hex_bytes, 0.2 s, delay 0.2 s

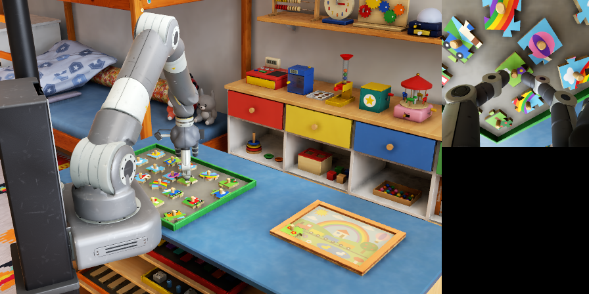R -130 799 1671, 0 100 0, -5 0 100, 17, tips 0 -21 176, 30 125 157, 0 19 178, -30 125 157. Base. Camera 845, -1 39 92, 100 2 0

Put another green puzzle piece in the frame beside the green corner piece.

80780C814800800800FFF8008148008008008008007DF7F5800800800800800800
